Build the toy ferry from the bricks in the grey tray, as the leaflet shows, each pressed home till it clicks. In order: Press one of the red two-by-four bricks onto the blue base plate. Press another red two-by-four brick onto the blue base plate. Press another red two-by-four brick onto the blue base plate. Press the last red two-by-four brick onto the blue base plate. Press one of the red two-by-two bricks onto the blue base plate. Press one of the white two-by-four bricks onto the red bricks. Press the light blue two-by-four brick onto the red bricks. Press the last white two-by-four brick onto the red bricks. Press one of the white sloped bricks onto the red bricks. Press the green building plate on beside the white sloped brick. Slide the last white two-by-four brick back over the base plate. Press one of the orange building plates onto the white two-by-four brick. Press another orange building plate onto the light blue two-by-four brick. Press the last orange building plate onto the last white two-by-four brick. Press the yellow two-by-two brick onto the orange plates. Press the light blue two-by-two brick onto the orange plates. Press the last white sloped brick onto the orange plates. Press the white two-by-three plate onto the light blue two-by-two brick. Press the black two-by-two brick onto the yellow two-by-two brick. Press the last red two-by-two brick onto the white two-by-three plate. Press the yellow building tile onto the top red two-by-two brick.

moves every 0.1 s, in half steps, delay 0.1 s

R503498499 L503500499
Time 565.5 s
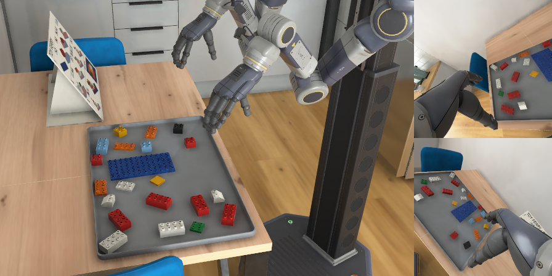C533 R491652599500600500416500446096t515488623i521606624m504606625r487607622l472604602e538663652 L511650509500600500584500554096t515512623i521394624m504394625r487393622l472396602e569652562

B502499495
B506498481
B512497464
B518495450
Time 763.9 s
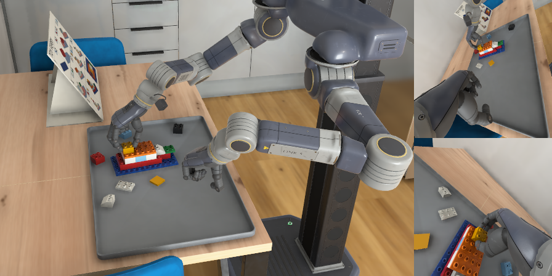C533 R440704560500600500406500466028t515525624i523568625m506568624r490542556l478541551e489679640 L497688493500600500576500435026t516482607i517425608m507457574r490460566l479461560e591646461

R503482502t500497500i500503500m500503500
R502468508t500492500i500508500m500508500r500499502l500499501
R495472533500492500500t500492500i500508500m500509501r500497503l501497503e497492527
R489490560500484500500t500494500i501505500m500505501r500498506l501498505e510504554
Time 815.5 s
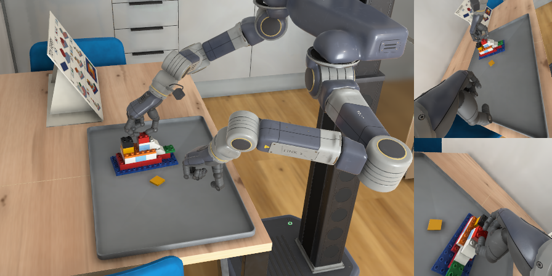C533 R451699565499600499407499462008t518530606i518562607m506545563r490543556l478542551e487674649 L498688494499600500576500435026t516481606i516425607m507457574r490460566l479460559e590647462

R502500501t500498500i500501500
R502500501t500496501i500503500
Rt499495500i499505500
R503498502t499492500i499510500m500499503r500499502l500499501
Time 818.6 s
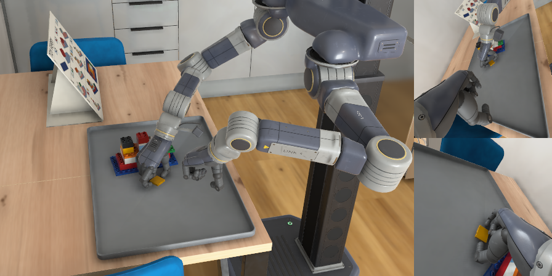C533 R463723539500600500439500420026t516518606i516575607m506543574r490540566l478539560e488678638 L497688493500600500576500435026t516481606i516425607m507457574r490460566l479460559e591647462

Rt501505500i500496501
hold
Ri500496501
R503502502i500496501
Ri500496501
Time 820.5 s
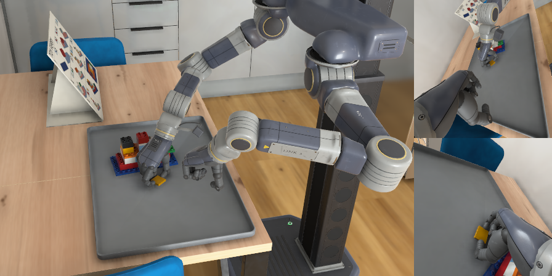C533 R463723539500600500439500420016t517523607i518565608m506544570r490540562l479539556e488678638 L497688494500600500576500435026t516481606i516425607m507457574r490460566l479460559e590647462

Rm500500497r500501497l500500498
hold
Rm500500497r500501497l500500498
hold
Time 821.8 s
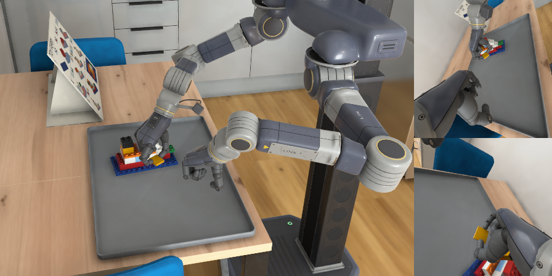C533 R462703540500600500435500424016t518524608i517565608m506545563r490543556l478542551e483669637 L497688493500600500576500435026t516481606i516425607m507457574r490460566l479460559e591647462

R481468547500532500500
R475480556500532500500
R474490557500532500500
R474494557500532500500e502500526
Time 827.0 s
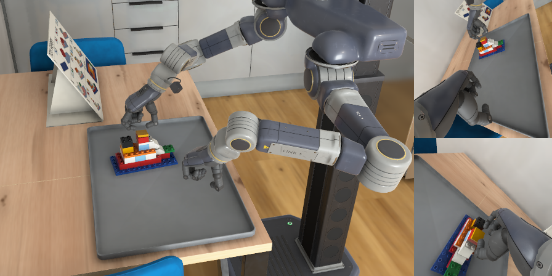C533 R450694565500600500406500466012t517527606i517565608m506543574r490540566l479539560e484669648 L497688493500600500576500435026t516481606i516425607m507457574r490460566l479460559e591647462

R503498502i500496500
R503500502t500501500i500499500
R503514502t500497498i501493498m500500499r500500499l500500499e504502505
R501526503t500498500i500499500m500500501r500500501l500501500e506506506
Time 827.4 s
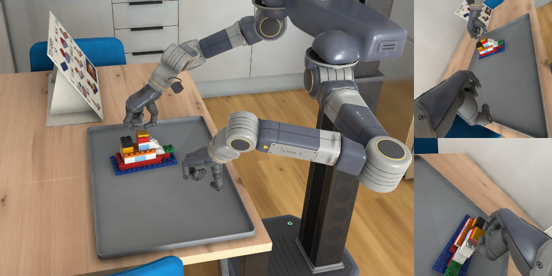C533 R451694565500600500406500465004t518533607i518561608m506543574r490540566l479539560e484670648 L497688493500600500576500435026t516481606i516425607m507457574r490460566l479460559e591647462

R501528503t500502499i500497499m499500500r499500500
R503526502t501510497i501494497m500500498r500500498l500501498
R503522502t501511496i502492496m500500497r500500497l501500497
Rt501506498i501495499m500500497l501500497
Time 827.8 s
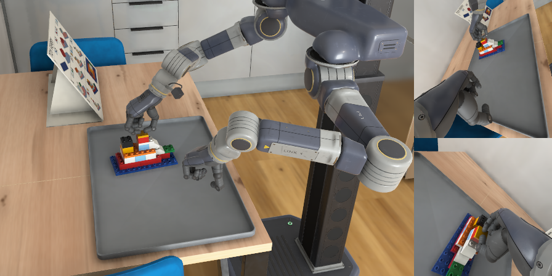C533 R451699565499600499406499465000t518537603i519555604m506543573r490540565l478540559e485671649 L498688494500600500576500435026t516481606i516425607m507457574r490460566l479460559e591647462

Rt500501501i499500502m500500497r500500497l501501498
R503514502t500498503i499503504m500500497r500500497l501500498
Ri499504504m500500497l500500498
Rt500497504i499505505m500500497r500500497l500500498
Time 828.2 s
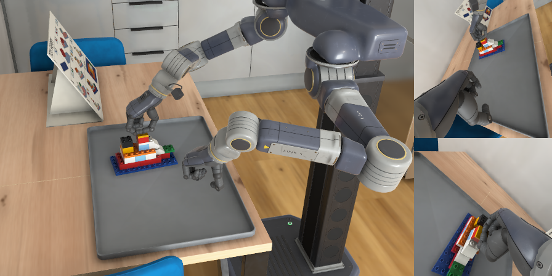C533 R450699565499600499406499465000t518540602i520552602m506543569r490540561l479540555e485672649 L497688494500600500576500435026t516481606i516425607m507457574r490460566l479460559e590647462

Ri499506505r500501498
Rt499496504m500501500r500501499
R503512502t499495504i498506505r500501501l500500501
R503498502t499491509i497510509m500500502r500500502
R502482504t498476518i495524518m500500502r500500504l501498503
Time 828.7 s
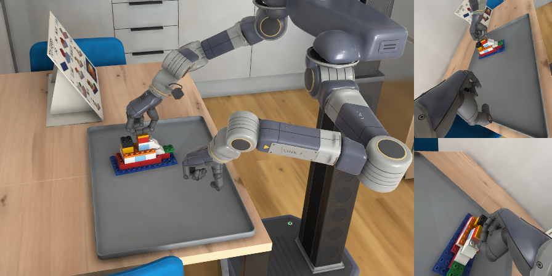C533 R451699565499600499406499465000t518540603i520553603m506544567r490541560l479540554e485672649 L497688494500600500576500435026t516481606i516425607m507457574r490460566l479460559e590647462

R501472503t498472518i496530518m500500502r500499505l501498503
R503470502t498470513i497531513m500500502r500499505l501499503
R502464501i500518504m500500505r500500502l500500502
R503458507500498500500i500506501r500500501e487476501
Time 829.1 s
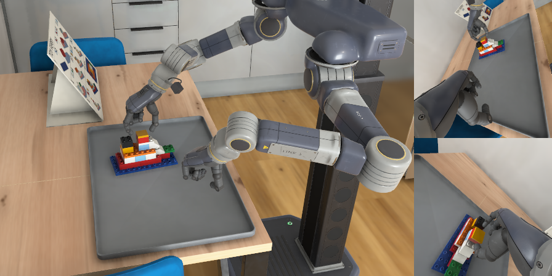C533 R451694565500600500406500465037t516512622i515583623m506544570r490540565l479538558e484669648 L497688493500600500576500435026t516481606i516425607m507457574r490460566l479460559e590647462

R508466534500494500500t499498500l500500501e499486531
R512476565500488500500e517502564
R514488584498476499500t500501500
R515498587500468500500
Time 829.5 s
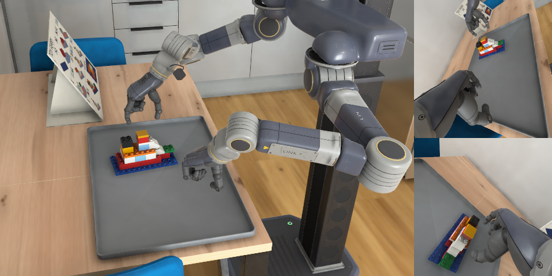C533 R452686572500600500408500461048t515504623i515590624m506544574r490540566l479539559e484667655 L497688493500600500576500435026t516481606i516425607m507457574r490460566l479460559e591647462

R515502587500466500500
R516502585500464500500
R516502585500464500500e564514569
R516502585501466498500e563508564
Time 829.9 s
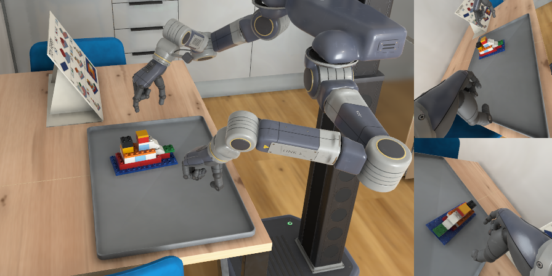C533 R455686591500600500421499438047t515505623i515589624m506544574r490540566l479539559e497672674 L497688494500600500576500435026t516481606i516425607m507457574r490460566l479460559e591647462

R516502585501466498500
R514502584500464500500
R513502585500464500500
R513502585500464500500
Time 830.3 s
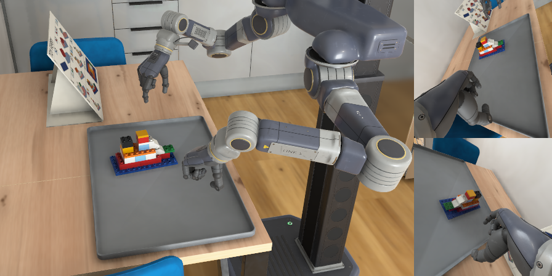C533 R458687610500600500440500420047t515505623i515589624m506544574r490540566l479539559e511674686 L497688494500600500576500435026t516481606i516425607m507457574r490460566l479460559e591647462

R514502584500468500500
R515502579501474498500e537494524
R512502561503482499500
R508502542
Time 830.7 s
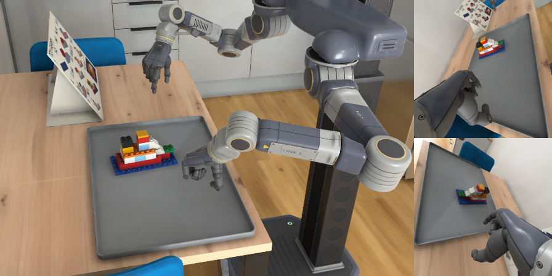C533 R460687628500600499461499408047t515505623i515589624m506544574r490540566l479539559e522675692 L497688494500600500576500435026t516481606i516425607m507457574r490460566l479460559e590647462

R504500522500498500500
hold
hold
hold
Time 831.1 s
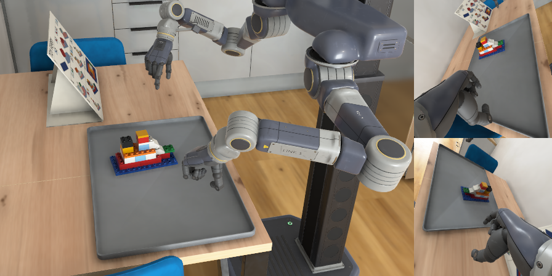C533 R461688634500600499465499406047t515505623i515589624m506544574r490540566l479539559e525675693 L497688494500600500576500435026t516481606i516425607m507457574r490460566l479460559e590647462

hold
hold
hold
hold
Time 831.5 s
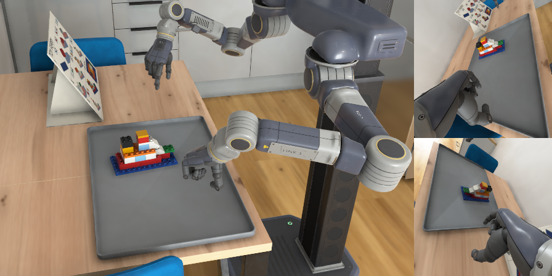C533 R461688634500600500465500406047t515505623i515589624m506544574r490540566l479539559e524675693 L497688494500600500576500435026t516481606i516425607m507457574r490460566l479460559e590647462

hold
hold
hold
hold
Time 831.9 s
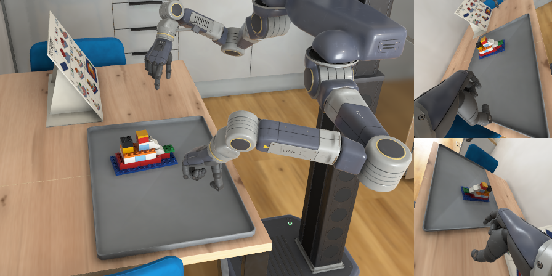C533 R461688634500600500465500406047t515505623i515589624m506544574r490540566l479539559e524675693 L497688494500600500576500435026t516481606i516425607m507457574r490460566l479460559e590647462

done
